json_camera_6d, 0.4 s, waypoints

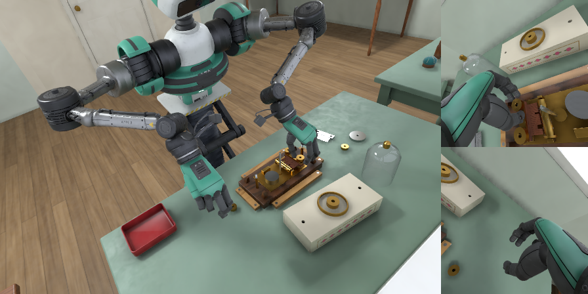R -7 139 657, 16 75 64, 56 47 -68, 38, tips 15 20 124, 23 74 125, 6 73 125, -10 40 66, -21 39 59. L 255 32 845, 16 75 64, -76 -33 57, 27, tips 15 -26 124, 23 -68 126, 7 -68 125, -10 -41 61, -22 -40 56. Base. Camera 674, -16 -75 -64
{"right": {"position": [-0.007, 0.139, 0.657], "rotation": [0.814, -0.466, 0.346, 0.559, 0.470, -0.683], "gripper": 0.038, "thumb": [0.015, 0.020, 0.124], "index": [0.023, 0.074, 0.125], "middle": [0.006, 0.073, 0.125], "ring": [-0.010, 0.040, 0.066], "little": [-0.021, 0.039, 0.059]}, "left": {"position": [0.255, 0.032, 0.845], "rotation": [-0.633, 0.578, -0.515, -0.758, -0.327, 0.565], "gripper": 0.027, "thumb": [0.015, -0.026, 0.124], "index": [0.023, -0.068, 0.126], "middle": [0.007, -0.068, 0.125], "ring": [-0.010, -0.041, 0.061], "little": [-0.022, -0.040, 0.056]}, "base": [0.000, 0.000, 0.000]}

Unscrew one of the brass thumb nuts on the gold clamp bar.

{"right": {"position": [-0.007, 0.139, 0.657], "rotation": [0.815, -0.465, 0.347, 0.559, 0.471, -0.682], "gripper": 0.038, "thumb": [0.015, 0.020, 0.124], "index": [0.023, 0.074, 0.125], "middle": [0.006, 0.073, 0.125], "ring": [-0.010, 0.040, 0.066], "little": [-0.021, 0.039, 0.059]}, "left": {"position": [0.255, 0.032, 0.845], "rotation": [-0.986, 0.161, 0.049, -0.068, -0.647, 0.760], "gripper": 0.027, "thumb": [0.015, -0.026, 0.124], "index": [0.023, -0.067, 0.126], "middle": [0.007, -0.068, 0.125], "ring": [-0.010, -0.041, 0.064], "little": [-0.022, -0.040, 0.057]}, "base": [0.000, 0.000, 0.000]}
